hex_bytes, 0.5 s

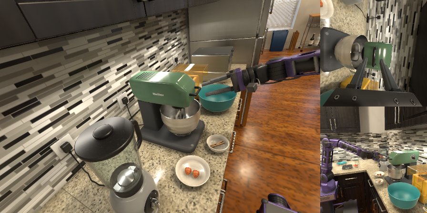R 149 303 555, -91 31 27, -28 -95 16, 37. Camera 601, -9 54 84, 99 16 0

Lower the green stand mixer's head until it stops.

80F87345395C7F584E000
